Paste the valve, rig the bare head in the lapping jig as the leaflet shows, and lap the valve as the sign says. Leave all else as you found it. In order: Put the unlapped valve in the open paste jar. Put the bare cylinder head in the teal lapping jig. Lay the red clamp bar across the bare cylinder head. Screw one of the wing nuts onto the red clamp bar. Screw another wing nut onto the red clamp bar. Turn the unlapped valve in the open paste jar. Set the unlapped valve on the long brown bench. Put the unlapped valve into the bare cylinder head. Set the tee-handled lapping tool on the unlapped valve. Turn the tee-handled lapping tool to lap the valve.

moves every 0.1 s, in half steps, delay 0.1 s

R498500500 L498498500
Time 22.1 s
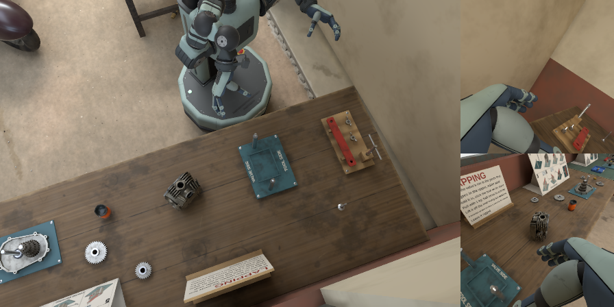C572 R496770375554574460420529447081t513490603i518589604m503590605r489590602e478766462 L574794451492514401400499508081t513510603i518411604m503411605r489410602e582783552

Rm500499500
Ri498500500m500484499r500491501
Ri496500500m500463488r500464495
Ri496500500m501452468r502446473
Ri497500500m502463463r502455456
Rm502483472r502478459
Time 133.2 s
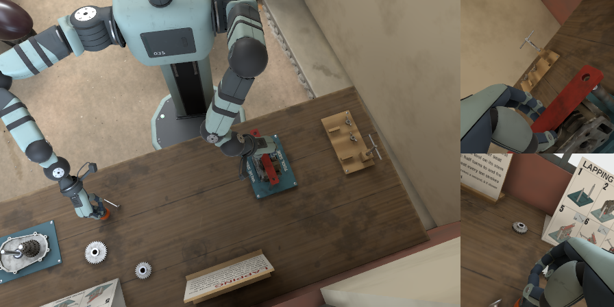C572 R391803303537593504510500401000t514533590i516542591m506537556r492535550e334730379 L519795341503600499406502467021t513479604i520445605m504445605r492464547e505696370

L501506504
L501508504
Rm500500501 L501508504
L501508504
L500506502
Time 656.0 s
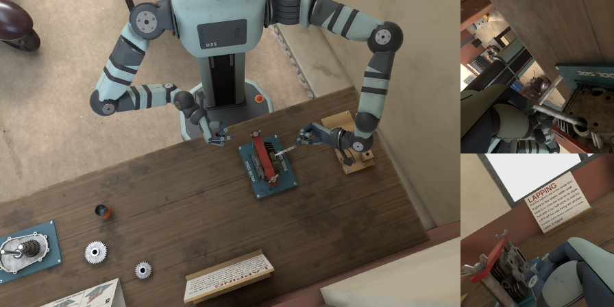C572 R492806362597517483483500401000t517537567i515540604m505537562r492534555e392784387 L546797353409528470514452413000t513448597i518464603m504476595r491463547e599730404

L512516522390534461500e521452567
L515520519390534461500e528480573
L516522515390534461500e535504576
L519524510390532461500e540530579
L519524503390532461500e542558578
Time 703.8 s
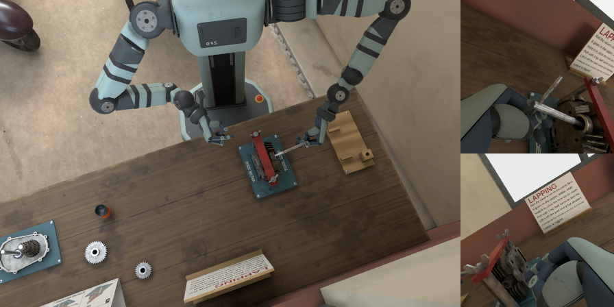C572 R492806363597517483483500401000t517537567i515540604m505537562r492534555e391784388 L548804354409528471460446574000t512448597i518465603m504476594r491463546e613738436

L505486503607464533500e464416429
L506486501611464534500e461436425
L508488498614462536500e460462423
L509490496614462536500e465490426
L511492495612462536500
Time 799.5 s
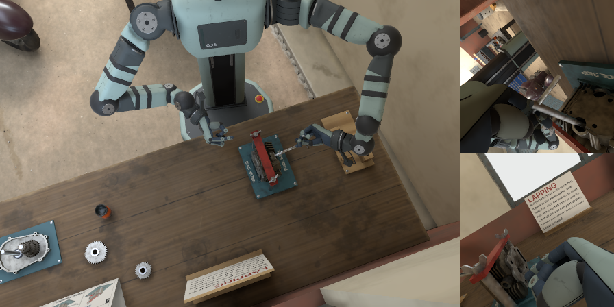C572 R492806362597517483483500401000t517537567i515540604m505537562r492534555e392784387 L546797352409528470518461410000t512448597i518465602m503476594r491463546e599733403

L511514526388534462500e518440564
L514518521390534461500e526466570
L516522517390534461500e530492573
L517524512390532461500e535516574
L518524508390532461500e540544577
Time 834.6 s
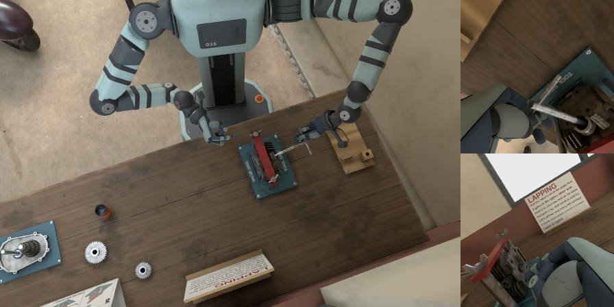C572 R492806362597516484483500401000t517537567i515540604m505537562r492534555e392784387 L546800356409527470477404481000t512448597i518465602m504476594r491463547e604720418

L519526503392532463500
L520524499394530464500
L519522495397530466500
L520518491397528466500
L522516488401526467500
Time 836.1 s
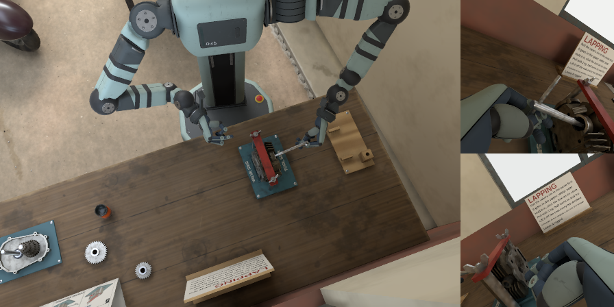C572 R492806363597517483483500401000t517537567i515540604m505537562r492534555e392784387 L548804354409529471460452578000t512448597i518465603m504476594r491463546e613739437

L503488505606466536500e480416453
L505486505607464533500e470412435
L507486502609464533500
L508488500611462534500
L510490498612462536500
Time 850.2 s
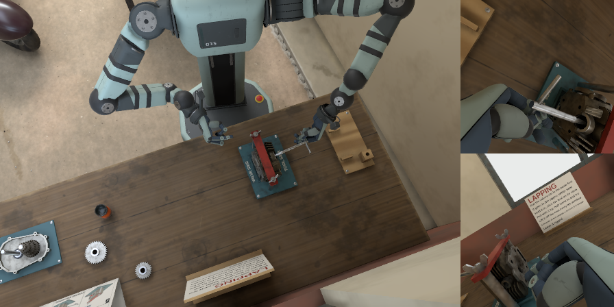C572 R492806363597517483483500401000t517537567i515540604m505537562r492534555e391784387 L546803356408527471463413534000t512448597i518465602m504476594r491463546e610727430

L520518491399528465500e513578530
L522516488401526467500
L521510486404526470500
L519504487402528469500
L517496487393530467500
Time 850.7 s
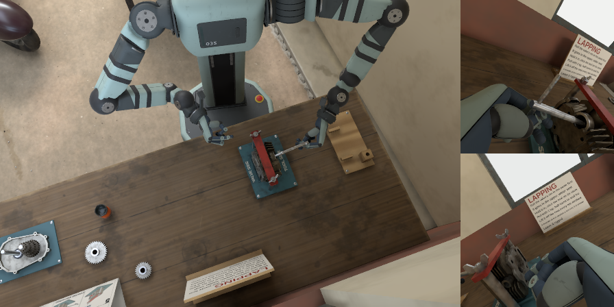C572 R492806363597517483483500401000t517537567i515540604m505537562r492534555e391784387 L549806352409530471468494595000t512448597i518465602m504476594r491463546e611745427

L513494495418522477500
L511494501459510492500
hold
hold
L508494508536486514500
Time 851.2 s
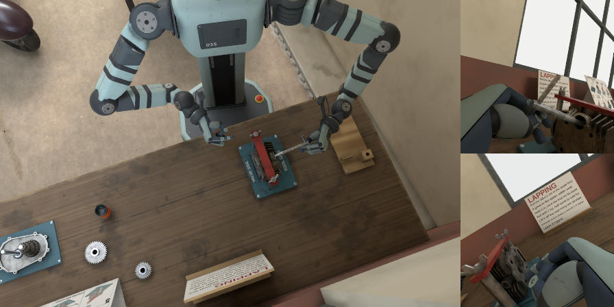C572 R492806362597517483483500401000t517537567i515540604m505537562r492534555e391784387 L549806351409530470484540590000t513448597i518465603m504476594r491463546e608753419

L505492513575474527500
L502490518593468533500
Re500498498 L502490516593470535500e517458586
L503492514595470534500
L502492510599468535500
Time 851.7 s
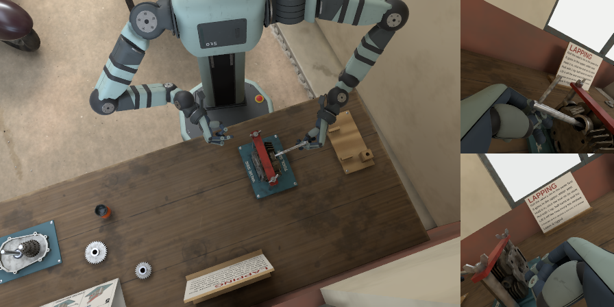C572 R492806363597517484483500401000t517537567i515540604m505537562r492534555e391784387 L548805353409529470464480591000t512448597i518465603m504476594r491463546e613742434

L504490507603466534500
L505488505608466535500
L507486502610464535500
L506486501610462535500
L508488498611462534500
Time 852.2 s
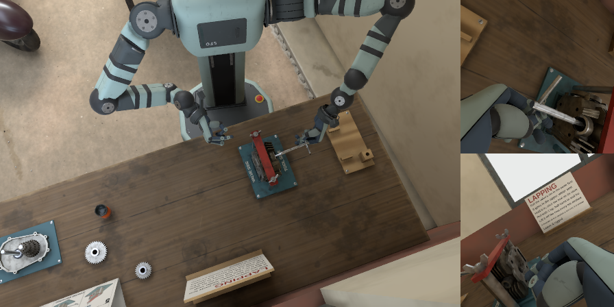C572 R492806362597517483483500401000t517537567i515540604m505537562r492534555e391784387 L547802355408528471465410525000t512448597i518465603m504476594r491463546e608725427

L511490495614462536500
L511492495614462536500
L513494493614462536500
L513496493614462536500
L513496493614462536500
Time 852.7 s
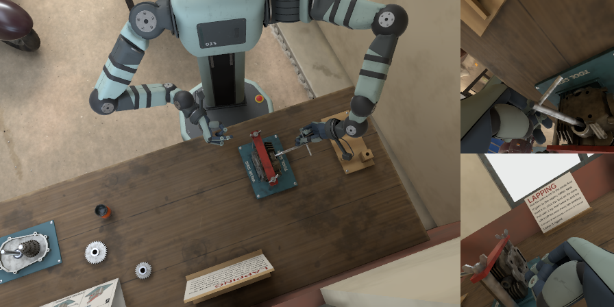C572 R492806362597517483483500401000t517537567i515540604m505537562r492534555e391784387 L546798353409528470505435424000t512448597i518465602m503476594r491463547e599726406

L512496497594468530500
L509498510518492506500
L503500522439518480500
L503504528399530465500
L507512527390534461500
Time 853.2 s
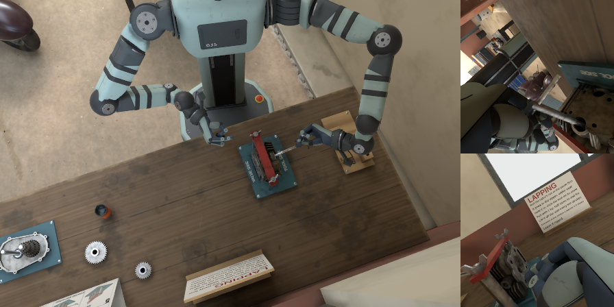C572 R492806362597517483483500401000t517537567i515540604m505537562r492534555e391784387 L546797353409528470513450414000t512448597i518465602m504476594r491463546e600726407

L512518524388534462500e521456567
L515520519390534461500e528482571
L516524515390534461500e535508574
L519526510390532461500e540534577
L520524505392532463500e539562575
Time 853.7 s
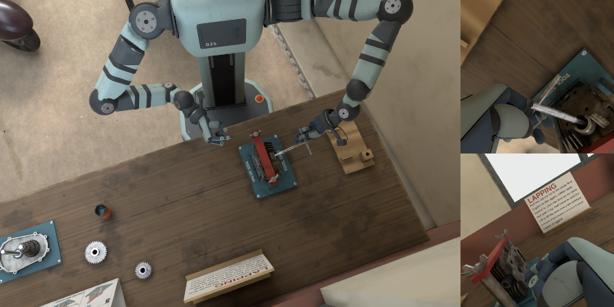C572 R492806362597516483483500401000t517537567i515540604m505537562r492534555e391784387 L546800356408527470475404487000t512448597i518465602m504476594r491463547e605720421

L521524501394530462500e538586577
L519522495394530464500e529596567
L521520493397528466500
L522516488401526467500
L521512486404526468500
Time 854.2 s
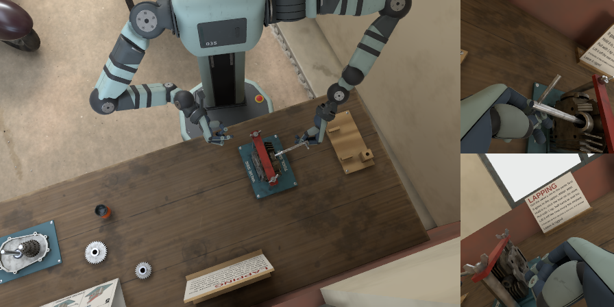C572 R492806363597517483483500401000t517537567i515540604m505537562r492534555e391784387 L547805355408528471460448575000t512448597i518465602m503476594r491463546e613739437

L521506486402528469500
L517498487395530468500
L513494495427520479500
L508490506501496504500
L506488515563476523500t506481485
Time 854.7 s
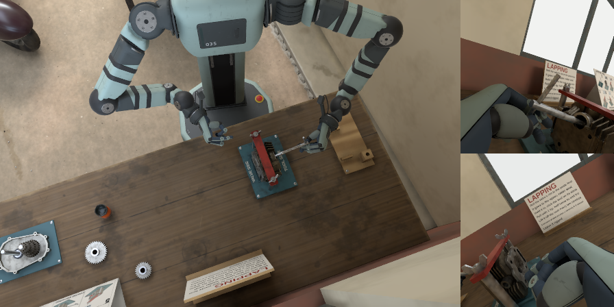C572 R492806362597517483483500401000t517537567i515540604m505537562r492534555e391784387 L549806351409530471479528594000t513448597i518465603m504476594r491463546e609750422

L502488518589470534500
L502492516593468535500e513462577
L503492512597468534500
L502490508601468535500
L503488505606466536500
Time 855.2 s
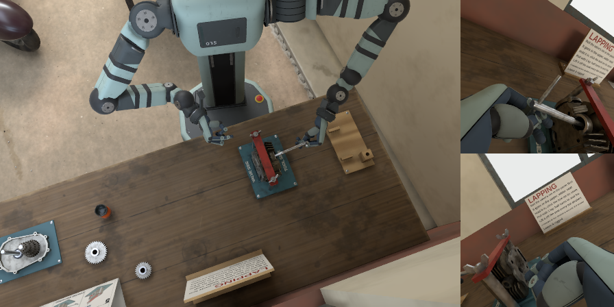C572 R492806363597517483483500401000t517537567i515540604m505537562r492534555e391784387 L548804354409529471460456580000t512448597i518465603m504476594r491463546e613740437

L505488505607464533500
L507488502607464533500
L508488500610462535500
L510488498614462536500
L511490495614462536500
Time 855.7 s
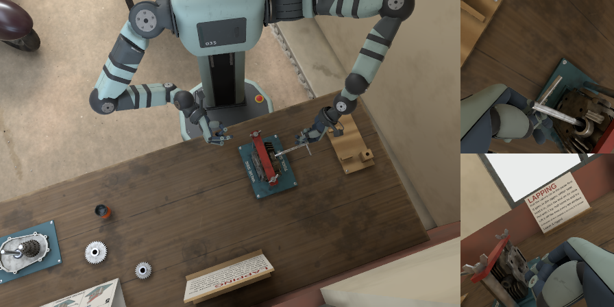C572 R492806362597516483483500401000t517537567i515540604m505537562r492534555e392784387 L546801355409528471472404497000t512448597i518465602m503476594r491463546e606721422

L513492493614462536500
L513496493614462536500
L513496493614462536500
L513496493614462536500
L511496501
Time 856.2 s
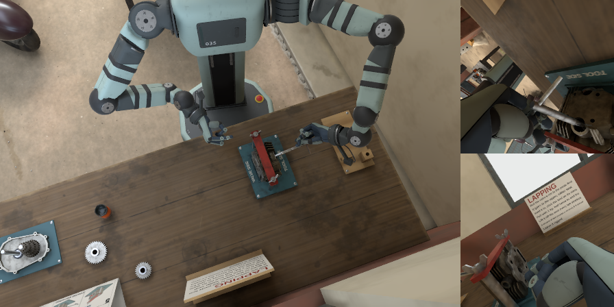C572 R492806362597517483483500401000t517537567i515540604m505537562r492534555e392784387 L546797352409528470513450414000t512448597i518465602m503476594r491463547e599728404

L506498515482504494500
L502502526417524473500
L505508530392532465500
L511514526390534461500
L514518521390534461500e524464570
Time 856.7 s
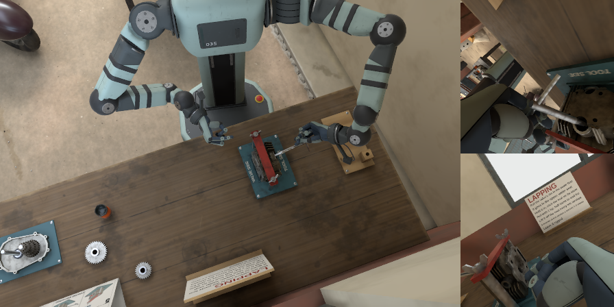C572 R492806362597516483483500401000t517537567i515540604m505537562r492534555e391784387 L545798354409527470501428431000t512448597i518465602m503476594r491463547e601721411

L516522517390532461500e531494577
L517524512388532462500e535520576
L518524508390532461500e540544577
L519524503392532463500e540572577
L520524499394530464500e535590574
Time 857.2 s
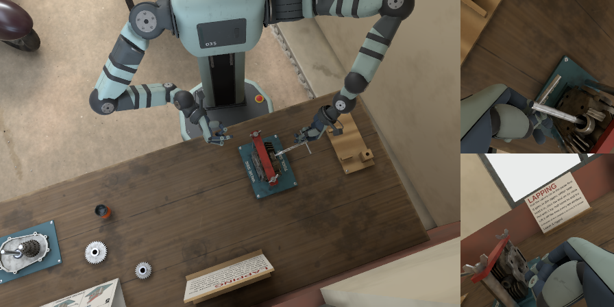C572 R492806363597516483483500401000t517537567i515540604m505537562r492534555e391784387 L546802356408527471467407516000t512448597i518465602m503476594r491463547e608724426

L521522495397528466500e526592562
L520518491399528465500
L522514488401526467500
L521510486404526468500
L519504487399528467500
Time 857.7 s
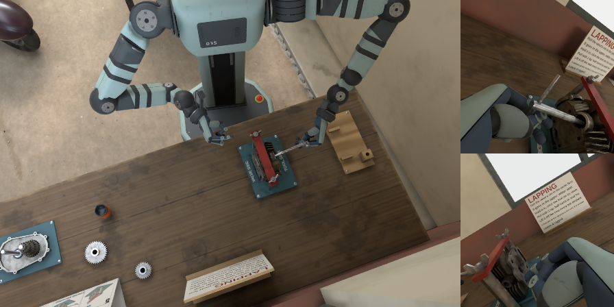C572 R492806363597517483483500401000t517537567i515540604m505537562r492534555e391784387 L548805354409529471463470588000t512448597i518465602m503476594r491463546e613741435

L516496488395530468500
L507496494422522478500
L498498499463510493500
L491500498
L485502498497500503500
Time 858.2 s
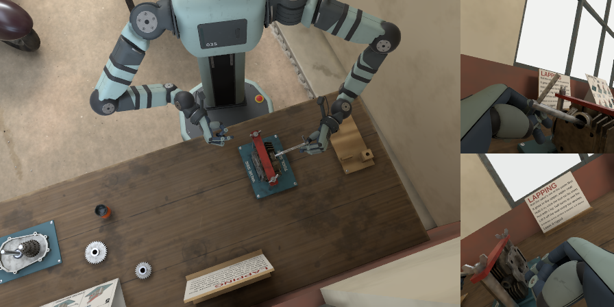C572 R493806362597517484483500401000t517537567i515540604m505537562r492534555e391784387 L549806350409530470483540590000t512447597i518465602m503476594r491463546e608753419

L483502498t506482486
hold
hold
hold
L501496506
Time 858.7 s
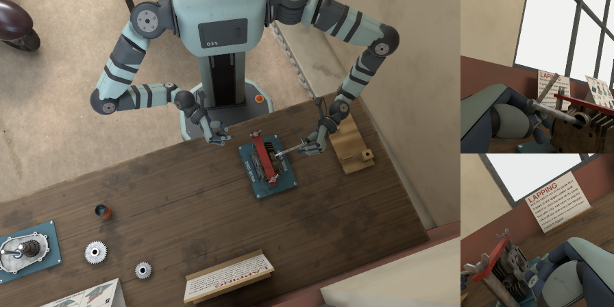C572 R493806362597517483483500401000t517537567i515540604m505537562r492534555e391784387 L548806350410529469483541590000t512447596i518465602m504476594r491464545e607754417

L510494508
L516492508
L515492509505498503500
L509492510538488513500
L505490513573476527500
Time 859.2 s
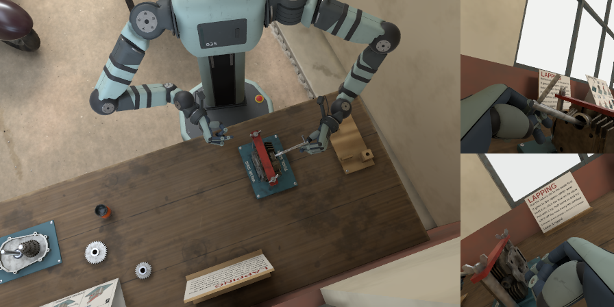C572 R492806362597517483483500401000t517537567i515540604m505537562r492534555e391784387 L549806351409530470482537591000t512448597i518465603m504476594r491463546e608753419

Re498498499 L502490518591470533500t506481486e526446588
L502492516593470535500
L501492512595470534500
L502490510599468535500
L502488508603466534500
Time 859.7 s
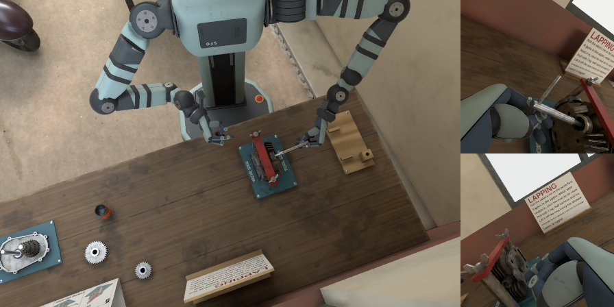C572 R492806363597517483483500401000t517537567i515540604m505537562r492534555e391784387 L548804354409528471460446574000t512448597i518465603m503476594r491463546e613738437

L505488505607464533500
L507488502607464533500
L506488501610464535500
L508488500612462536500t507480485
L509490496614462536500
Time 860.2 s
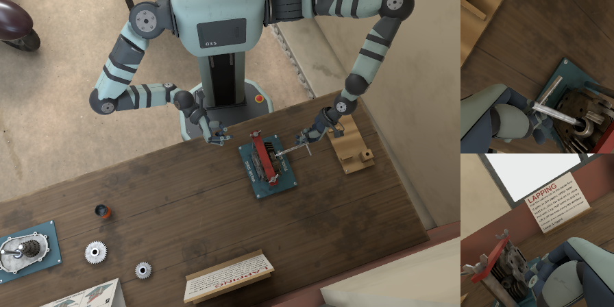C572 R492806363597516483483500401000t517537567i515540604m505537562r492534555e391784387 L546801355409528471472404495000t512448597i518465602m503476594r491463546e606722423

L511492495614462536500
L513494493614462536500
L513496493614462536500
L513496493614462538500
L512496497594468530500
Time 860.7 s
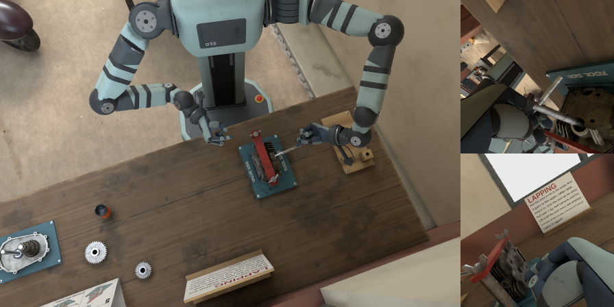C572 R492806362597517483483500401000t517537567i515540604m505537562r492534555e391784387 L546797352409528470514452413000t512448597i518465602m503476594r491463546e599726406

L508498508518492506500
L503500522439518480500
L503504530399530465500
L507510527390534461500e514430558
L512518522390534461500e523456567
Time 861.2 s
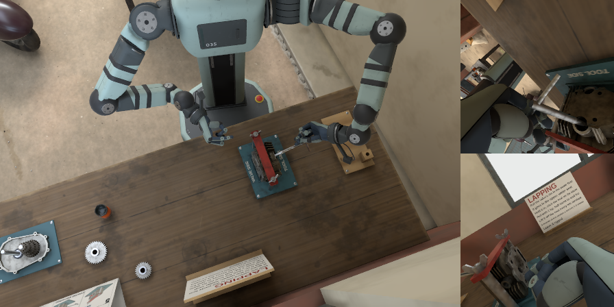C572 R492806362597517483483500401000t517537567i515540604m505537562r492534555e391784387 L545797354409528469505434425000t512448597i518465602m504476594r491463547e600726407

L515522519390534461500e528480571
L516524515390534461500e532504572
L519526510390532461500e537534575
L520524505390532463500e540562577
L521524501392530463500e538586577
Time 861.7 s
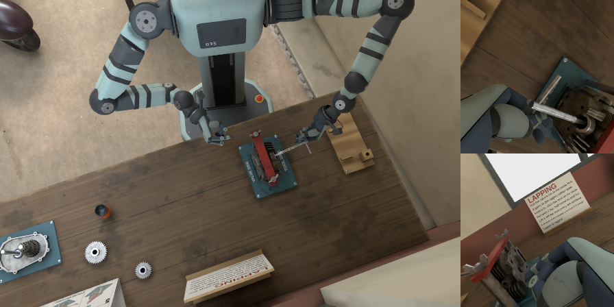C572 R492806363597516484483500401000t517537567i515540604m505537562r492534555e391784387 L546802356408527471466408518000t512448597i518465602m504476594r491463547e607722425

L519522495396530464500e528596565
L521520493399528465500e519582543
L522516488401526467500e506560501
L521512486404526468500
L521506486402528469500
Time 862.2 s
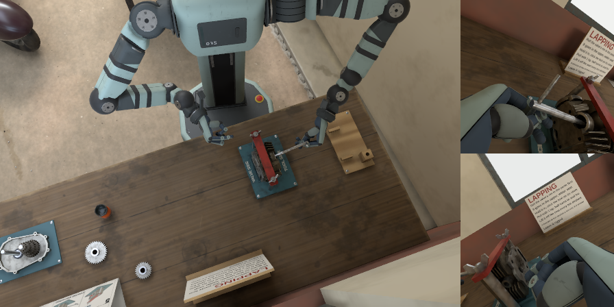C572 R492806363597517483483500401000t517537567i515540604m505537562r492534555e391784387 L548805354409529471463472588000t512448597i518465602m504476594r491463546e613741436

L517498487395530468500
L513494495425520479500
L508490506501496504500t506481485
L505488513564476525500
L502488518589470534500
